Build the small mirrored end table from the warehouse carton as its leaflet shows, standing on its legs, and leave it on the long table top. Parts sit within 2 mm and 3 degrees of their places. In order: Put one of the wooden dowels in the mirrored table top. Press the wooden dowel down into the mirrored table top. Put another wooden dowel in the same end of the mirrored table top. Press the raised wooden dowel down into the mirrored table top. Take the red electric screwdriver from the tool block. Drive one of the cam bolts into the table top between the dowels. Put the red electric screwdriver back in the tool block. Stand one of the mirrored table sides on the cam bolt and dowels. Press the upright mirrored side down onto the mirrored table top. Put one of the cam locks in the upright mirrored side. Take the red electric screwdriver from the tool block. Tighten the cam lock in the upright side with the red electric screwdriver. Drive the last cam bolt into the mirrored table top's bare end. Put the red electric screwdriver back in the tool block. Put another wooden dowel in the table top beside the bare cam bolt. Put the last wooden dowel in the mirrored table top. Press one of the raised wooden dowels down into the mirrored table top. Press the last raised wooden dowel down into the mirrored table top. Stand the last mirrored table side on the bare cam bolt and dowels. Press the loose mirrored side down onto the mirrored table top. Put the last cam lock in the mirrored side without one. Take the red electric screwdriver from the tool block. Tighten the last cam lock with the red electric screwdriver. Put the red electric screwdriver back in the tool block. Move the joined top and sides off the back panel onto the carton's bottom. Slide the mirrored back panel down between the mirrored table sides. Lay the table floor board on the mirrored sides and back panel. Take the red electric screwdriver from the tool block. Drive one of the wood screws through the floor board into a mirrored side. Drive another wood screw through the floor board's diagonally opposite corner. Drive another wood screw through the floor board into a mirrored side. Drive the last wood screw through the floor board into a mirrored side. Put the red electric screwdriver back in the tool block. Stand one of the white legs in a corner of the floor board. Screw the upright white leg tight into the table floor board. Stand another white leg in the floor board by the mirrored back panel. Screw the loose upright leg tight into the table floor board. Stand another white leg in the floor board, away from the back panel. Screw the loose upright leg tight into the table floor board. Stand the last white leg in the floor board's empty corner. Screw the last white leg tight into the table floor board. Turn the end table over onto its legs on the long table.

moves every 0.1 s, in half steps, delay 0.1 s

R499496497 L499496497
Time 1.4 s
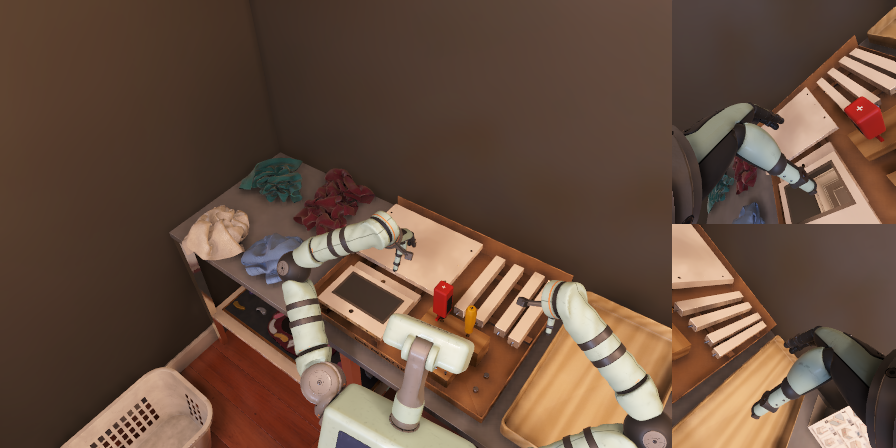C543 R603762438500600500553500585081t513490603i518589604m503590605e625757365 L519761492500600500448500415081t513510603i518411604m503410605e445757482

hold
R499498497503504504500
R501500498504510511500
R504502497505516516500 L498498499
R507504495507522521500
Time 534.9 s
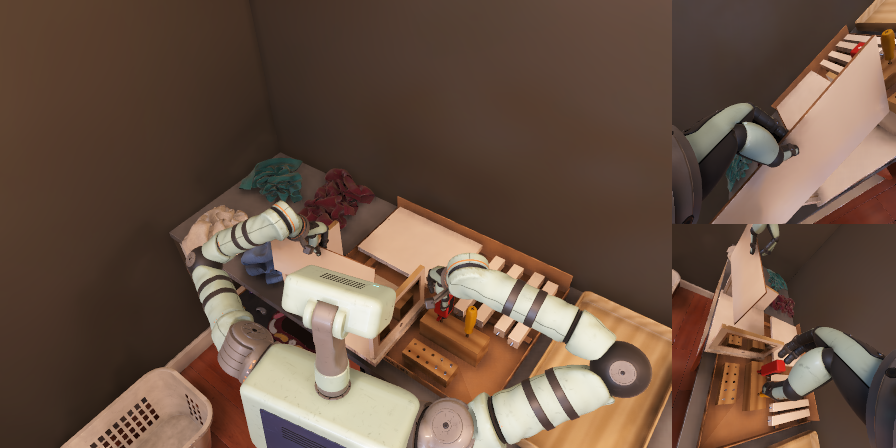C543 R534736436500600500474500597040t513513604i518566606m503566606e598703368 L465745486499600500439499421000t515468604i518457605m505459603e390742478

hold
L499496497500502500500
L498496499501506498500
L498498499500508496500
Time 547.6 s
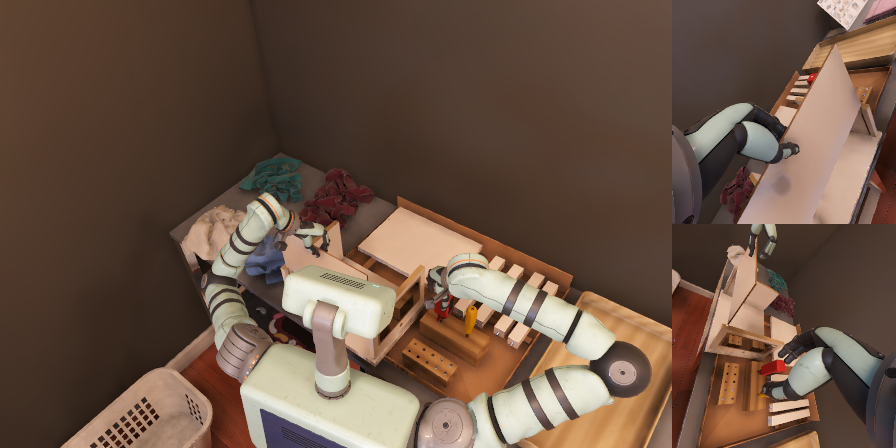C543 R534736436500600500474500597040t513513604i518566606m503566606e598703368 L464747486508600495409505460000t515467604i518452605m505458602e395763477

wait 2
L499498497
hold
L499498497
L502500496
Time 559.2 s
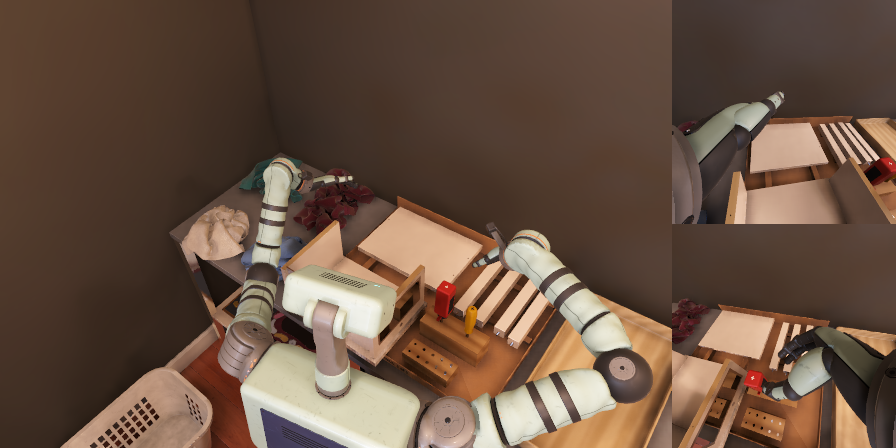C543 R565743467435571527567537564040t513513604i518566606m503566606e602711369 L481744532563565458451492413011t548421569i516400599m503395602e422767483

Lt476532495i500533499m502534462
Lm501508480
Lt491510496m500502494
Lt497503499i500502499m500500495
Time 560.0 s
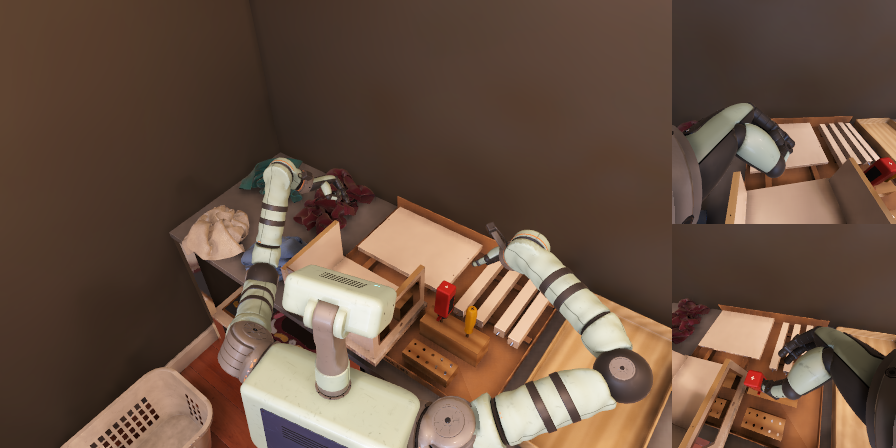C543 R565743467435571527567537564041t520516605i518571606m503568606e602711369 L481744532563565458451492413000t518462568i514458605m505463562e422767483

Rt517557463i504536479m500550481
Rt492547467m500534481
Rt489526481i501508492
Rt494508494i499500500m501503497
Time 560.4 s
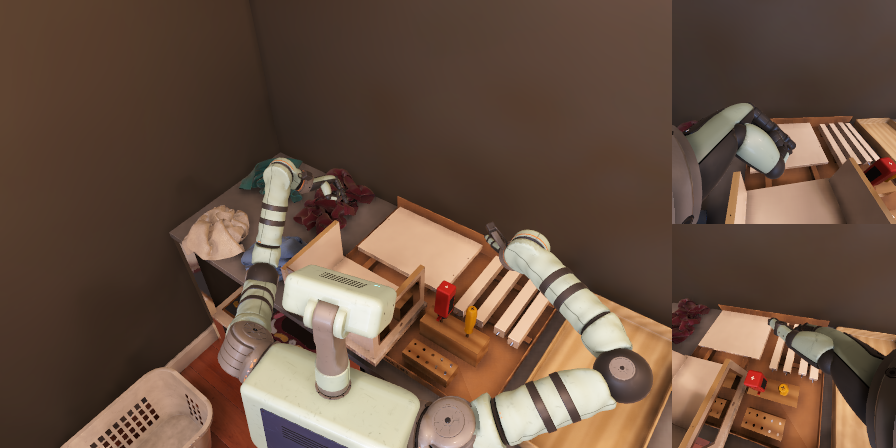C543 R565743467435571527567537564033t558575571i522617585m503624592e602711370 L481744532563565458451492413000t518463567i515461604m505463562e422767483

Rt499494505i494481515m500481512
Rt494482510i491453525m500440515
Rt484471509i494431519m501416488
Rt473464500i498439506m502432464
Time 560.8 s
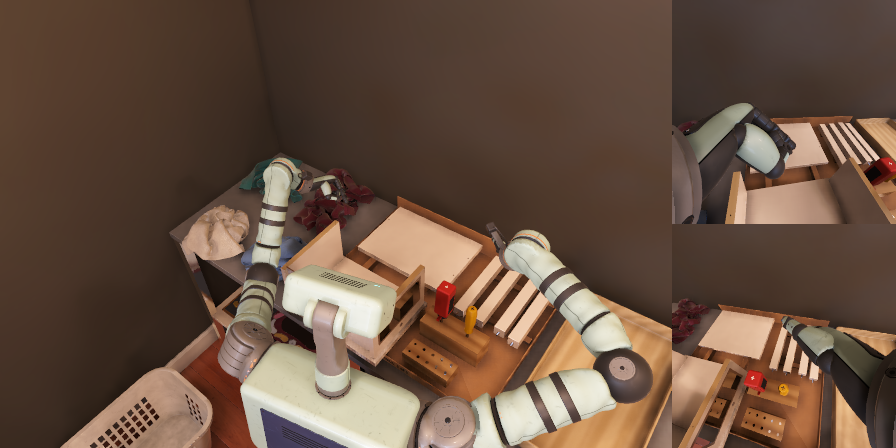C543 R565743467435571527567537564003t547574573i515590603m503587605e602711369 L481744532563565458451492413000t518463567i515461604m505463562e422767483

Rt474469494i500463498m502467463
hold
Rt493492497i500496499m500498494
Rt498498499i500498500m500500495
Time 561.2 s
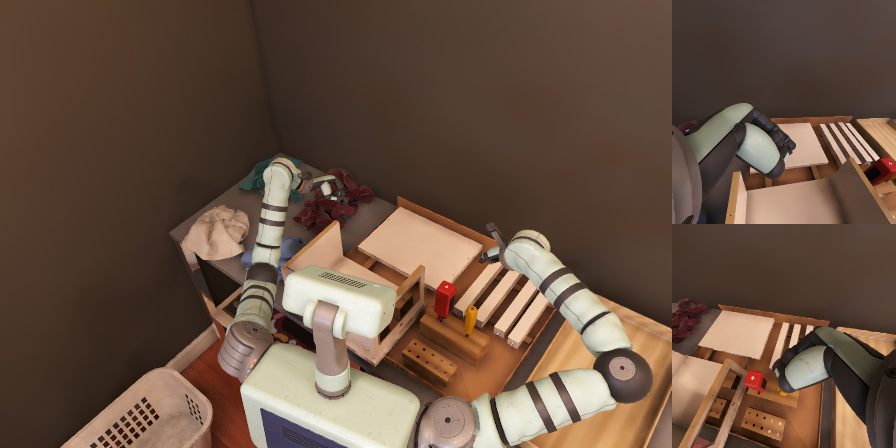C543 R565743467435571527567537564000t522541570i514544606m505537567e602711369 L481744532563565458451492413000t518463567i515461604m505463562e422767483

Rt499498498i500498499 B502503499
Rt499499499 B508513498
Rt499499499 B516525496
Rt499500499 B523536494
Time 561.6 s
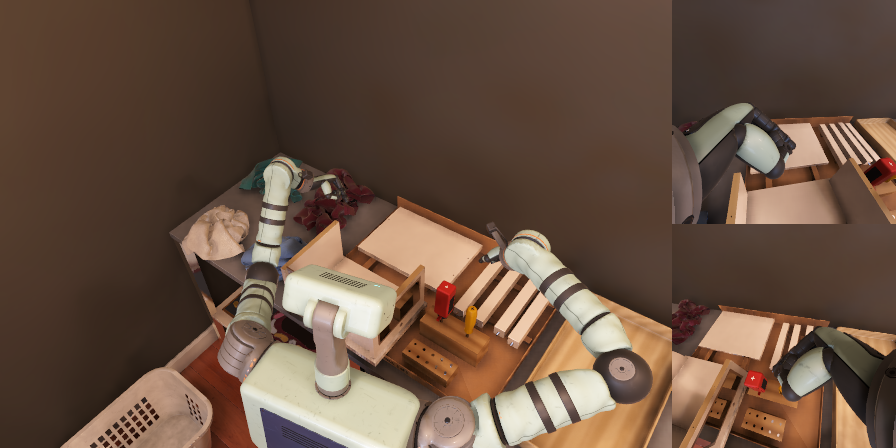C543 R565743468435571527567537564000t519537568i515540604m505537562e600711372 L481743532563565458450492414000t518463567i515461604m505463562e421767485

Ri500501500 B527543493
Ri500501500 B529546493
Rt499500500i500501500 B528543493
Ri500501500 B523536494
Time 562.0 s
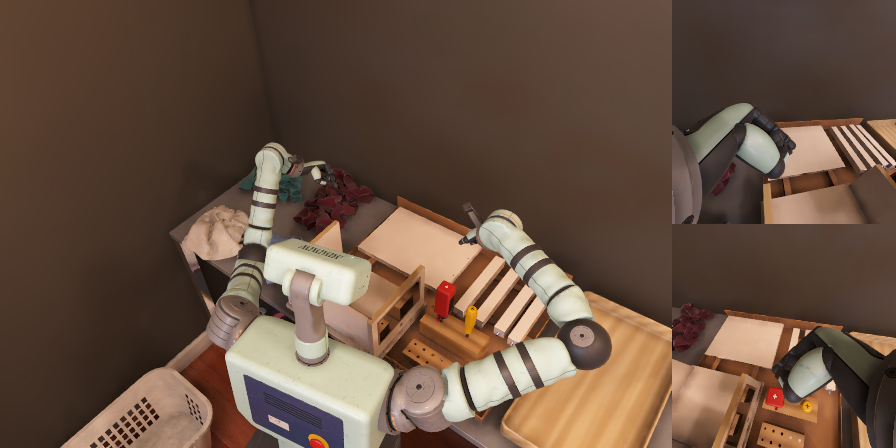C543 R553743489436572528569538562000t518537567i515538604m505537562e587711391 L471744556562564456449491415000t518463567i515461604m505463562e411767509

Ri500501500 B516525496
Ri500501500 B508512498
Ri500501500
hold
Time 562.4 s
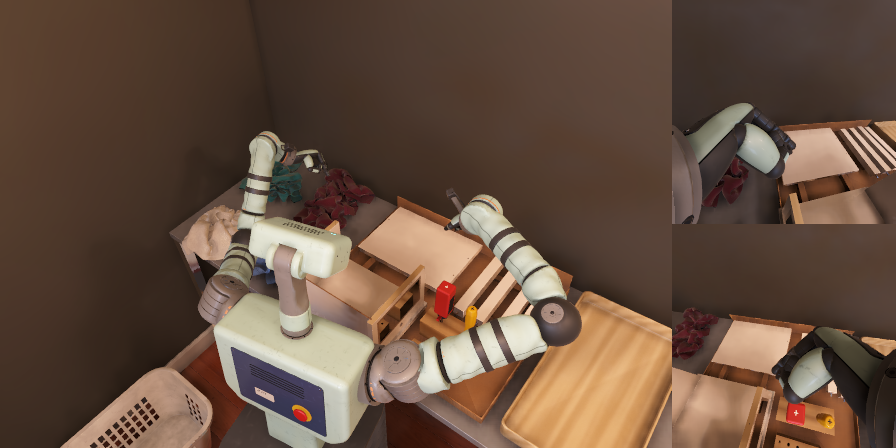C543 R548743497436572529570537561000t518536568i515537604m505537562e583711396 L467744565562565455448491415000t518463567i515461604m505463562e407767516

Ri500501500
R496498504
hold
Ri500501500
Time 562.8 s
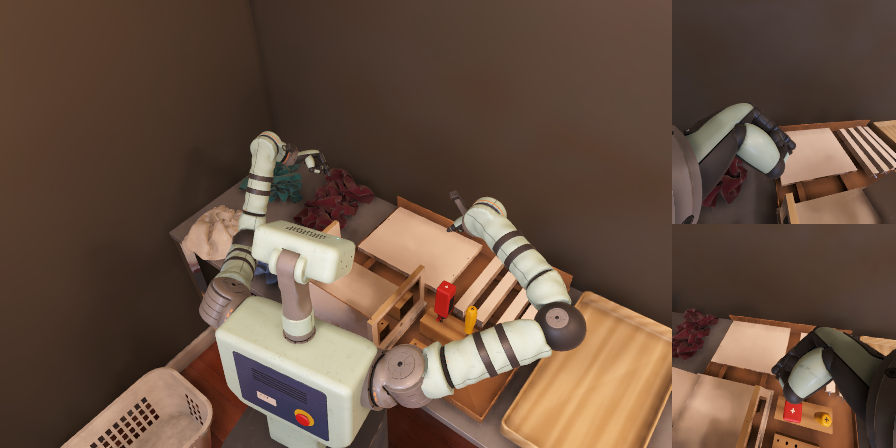C543 R549743495436571529570537561000t518536568i515537603m505537562e583711397 L468743563562565456448492415000t518463567i515461604m505463562e407767516

hold
hold
Rt500501500
hold
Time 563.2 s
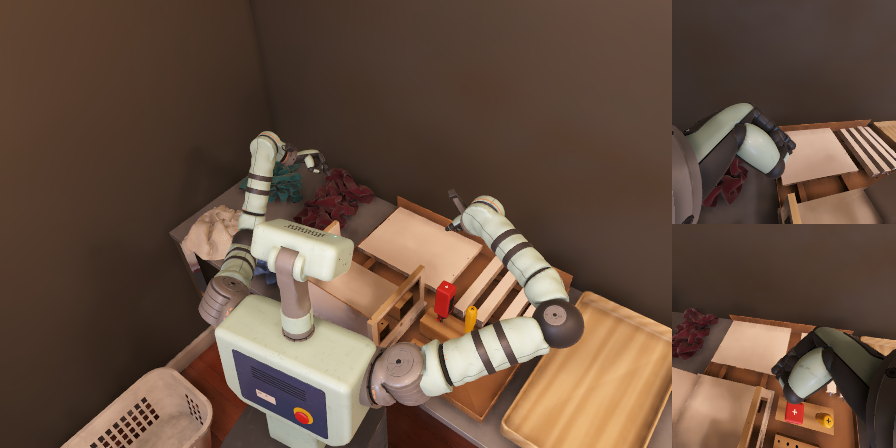C543 R549743496436571529570537561000t518536568i515537603m505537562e583711397 L468744563562565455448492415000t518463567i515461604m505463562e407767516

hold
hold
hold
hold
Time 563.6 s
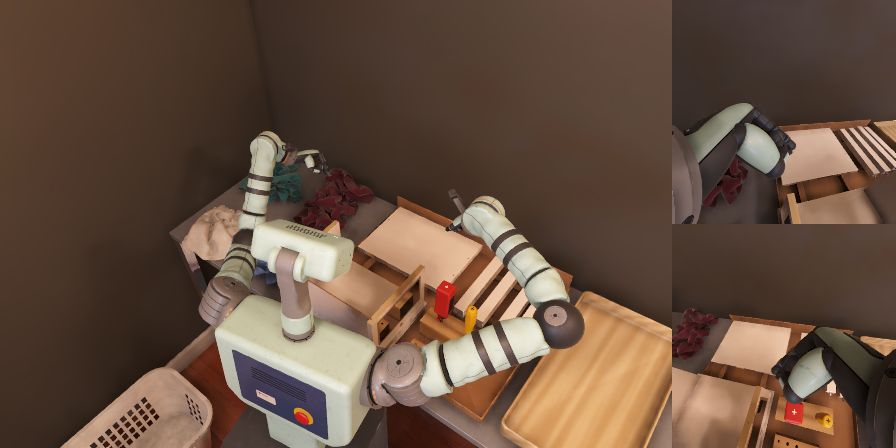C543 R549743496436571529570537561000t518536568i515537603m505537562e583711397 L468744563562565455448492415000t518463567i515461604m505463562e407767516

hold
R499504497e503514508 L499504497e482500505
R500520500e510536512 L500520500e454504508
R501538503e513556515 L499538502e441512511
R501548503499500502500e515564514 L498550504498500499500e442520509
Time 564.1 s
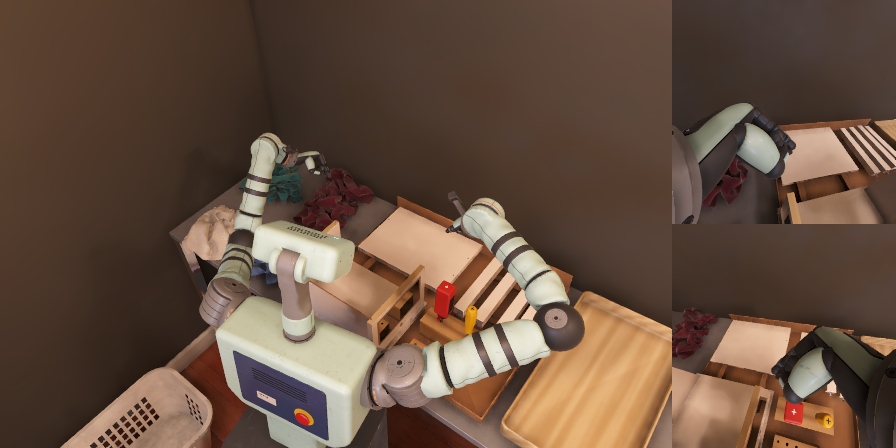C543 R549745496436571529570537561000t518536568i515537603m505537562e584715398 L468746563561565456448492415000t518463567i515461604m505463562e402767517

R500546500e513562513 L499548502e453522510
R498540499e512556512 L499540497500500500500e465522512
R499536497500500500500e510554512 L497534496500500500500e472524511
R498534495e510554512 L497532496e477524511
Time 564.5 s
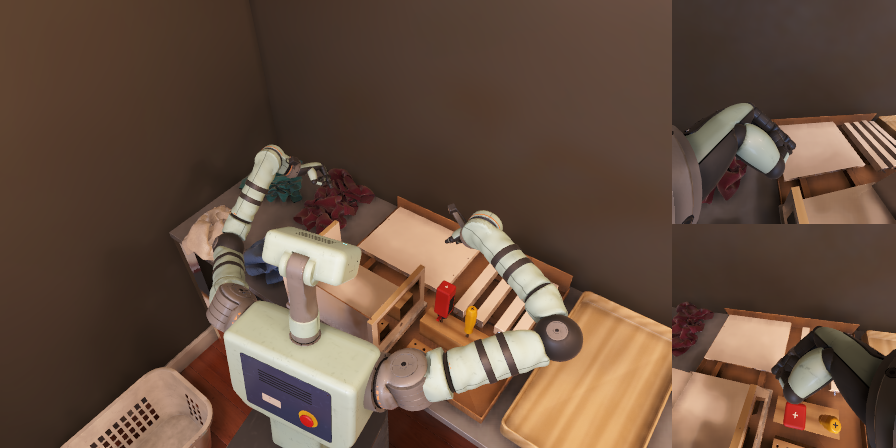C543 R549756497436571528569538561000t518536568i515537603m505537562e587728400 L468758564561565455448491415000t518463567i515461604m505463562e391772519

R500532496e510554512 L499532497e477522511
R499532497e512556512 L499532497e475520510
R497528496e512556512 L498526495e475514510
R496512494501500498500e508546511 L496510494501500498500e479504507
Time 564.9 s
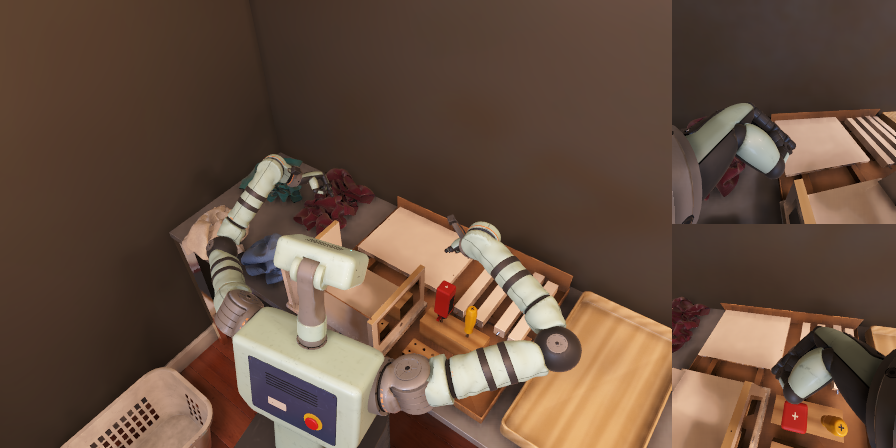C543 R549765496436571528570538561000t518536568i515537603m505537562e589740401 L468766564561565455448491415000t518463567i515461604m505463562e385777521

R496496494e505524507 L495496493e484494501
R496492494 L496490494e496490500
hold
hold
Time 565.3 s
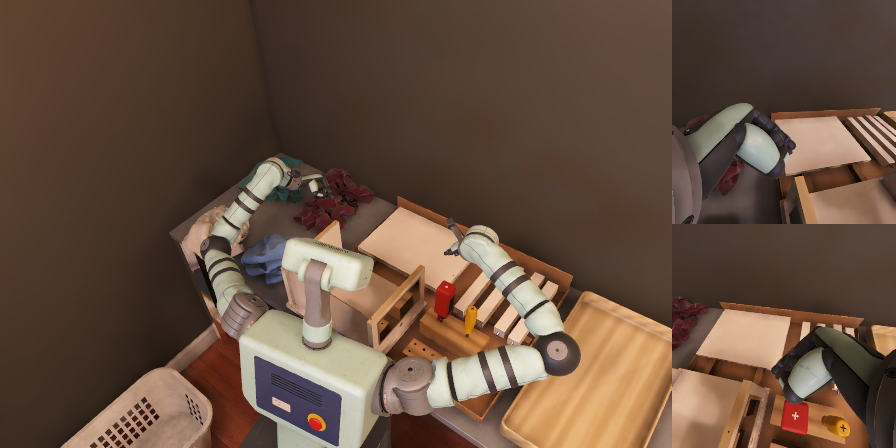C543 R549766496437572529570537561000t518536568i515537603m505537562e590745402 L468767563562565455448492415000t518463567i515461604m505463562e380776521

L500502500500500500500
hold
R501498498502500501500
R499498497 L499496497
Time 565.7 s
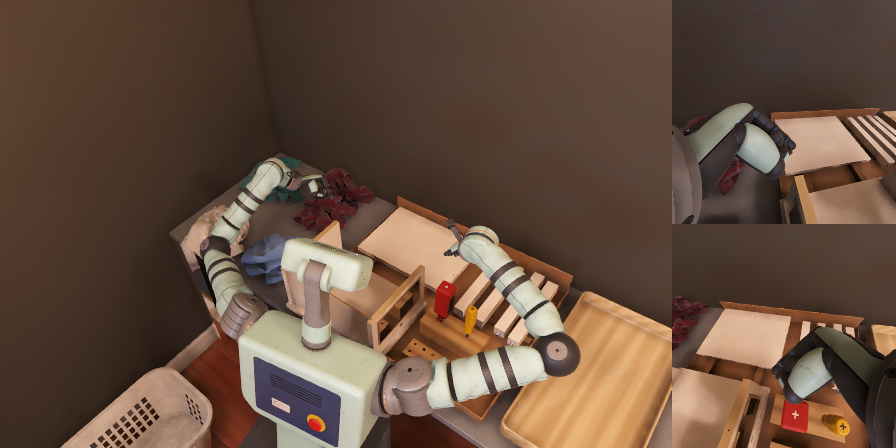C543 R549766496436572529570538561000t518536568i515537603m505537562e590745402 L468767563562565455448492415000t518463567i515461604m505463562e380776521

hold
hold
R503510504497500501500 L505510503
R508526511496500503500 L510526507
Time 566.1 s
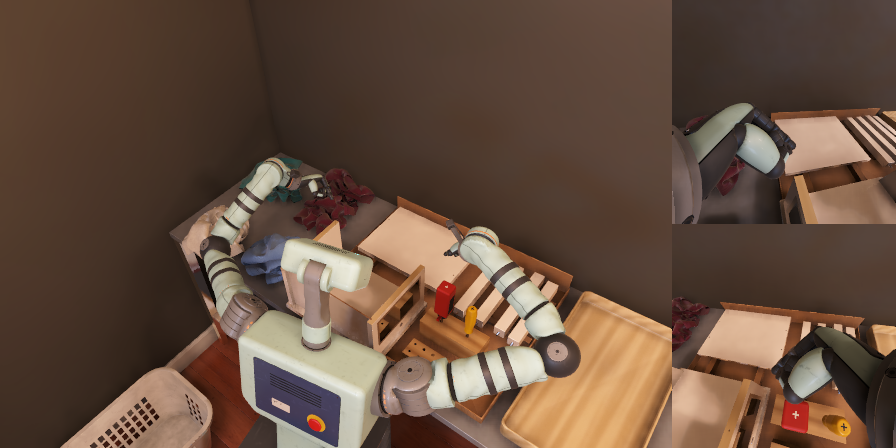C543 R549766496436571529570537561000t518536568i515537603m505537562e590746402 L468767563562565455448492415000t518463567i515461604m505463562e381776521

R514548521496500504500 L518546513499500502500
R517566529493500505500 L526564520
R522580533492500507500 L530578524499500502500
R522586536492500507500 L531582527499500502500
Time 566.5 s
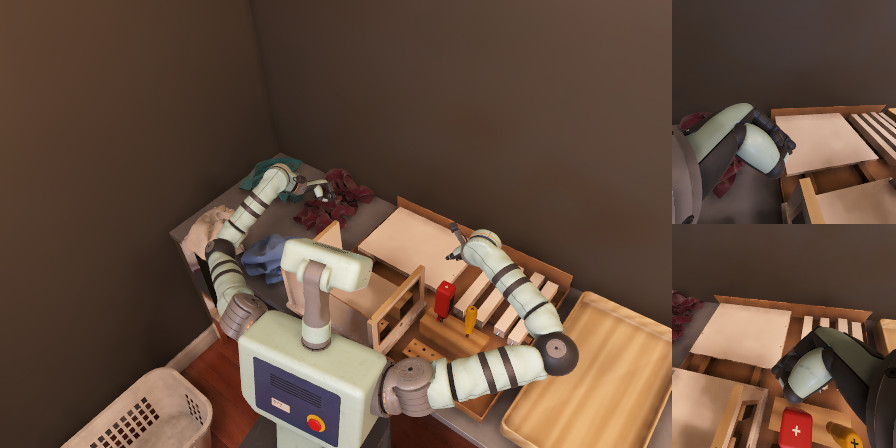C543 R552777500434570526568542560000t518536568i515537603m505537562e591750405 L472777567561565455447491415000t518463567i515461604m505463562e384782522

R522586536492500507500 L531582527499500502500
R521586535491500509500 L532584525499500502500
R521588535491502509500 L532584525499500502500
R522586536492502507500 L531584527499498502500
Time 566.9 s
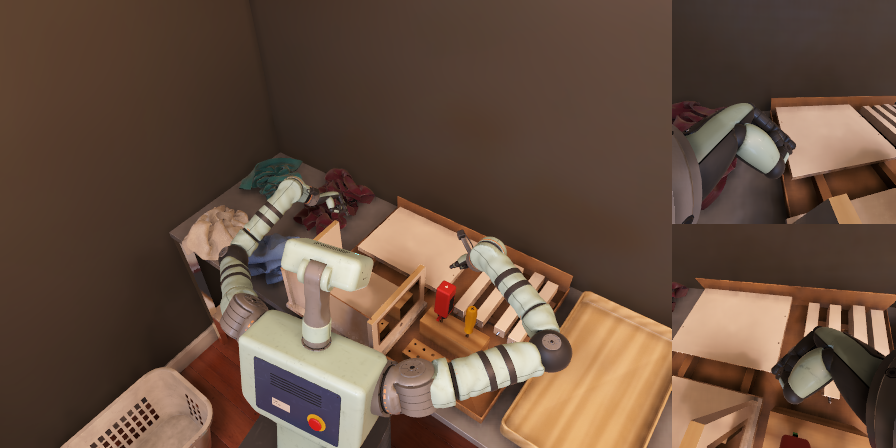C543 R557799509429567520564552556000t518536568i515537603m505537562e591762415 L480799574560565453447488416000t518463567i515461604m505463562e395793523

R522580533493500505500 L530578524499498502500
R519572529493500505500 L528570520499500502500
R513554522496502504500 L519550516
R507532512 L511530510
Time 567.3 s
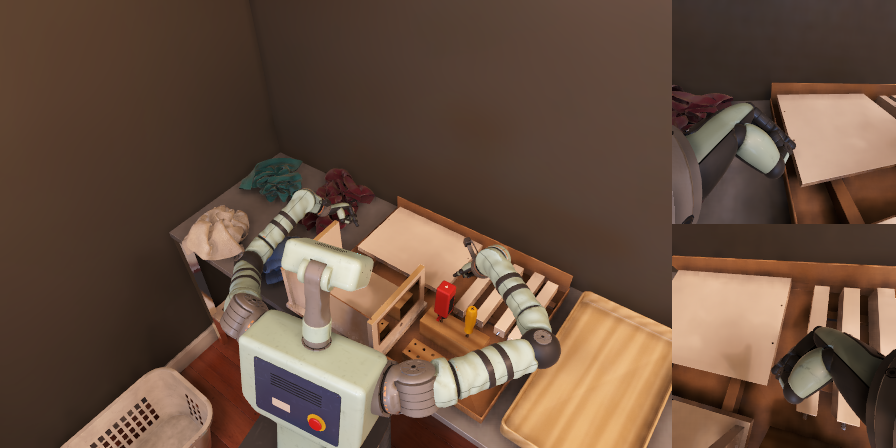C543 R561814516425565516562558553000t518536568i515537603m505537562e590770421 L486814579559565452447487416000t518463567i515461604m505463562e402798523

R502512505500500500500 L505512503
hold
hold
hold
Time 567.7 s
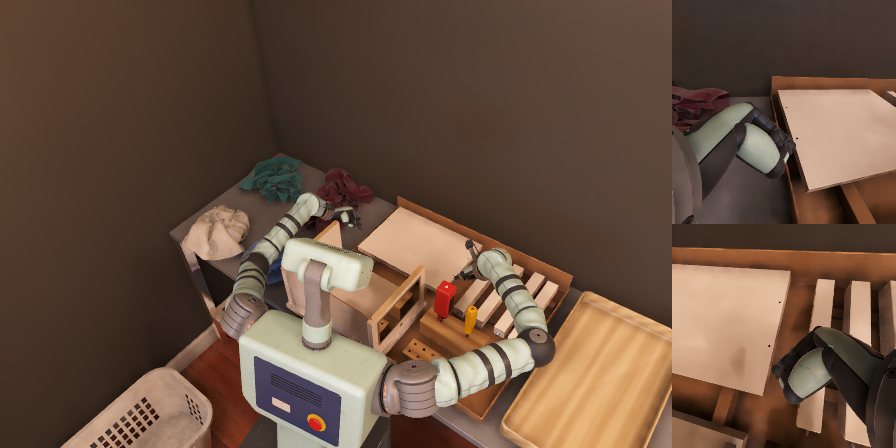C543 R563819518425564515561559552000t518536568i515537603m505537562e589773424 L488819581559565452447487416000t518463567i515461604m505463562e406799523

hold
hold
Le494478508
Le485462513
Le489460513
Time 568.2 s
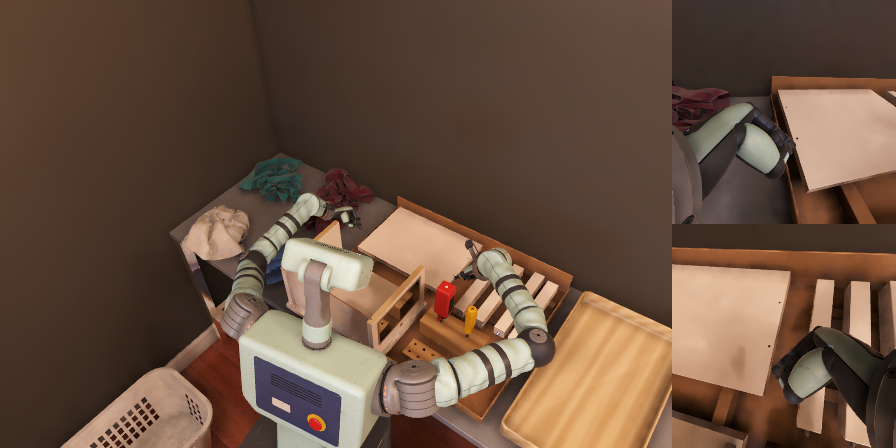C543 R563819518425564515561559552000t518536568i515537603m505537562e589773424 L488819581559565453447487416000t518463567i515461604m505463562e404797523

R499498497 Le492462512
Le496464512
hold
hold
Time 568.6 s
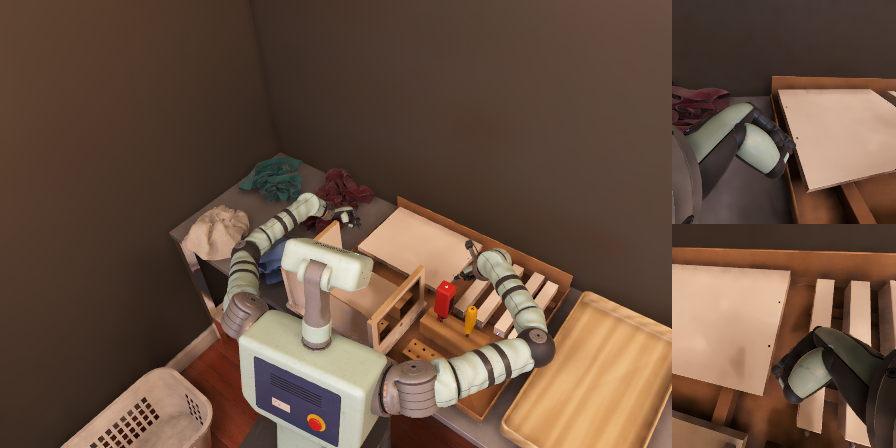C543 R563819518425564515561559552000t518536568i515537603m505537562e589773424 L488819581559565453447487416000t518463567i515461604m505463562e401788526

hold
R498506499 L500508496499500502500
R496516500500502500500 L501518494
R495528502 L501526494
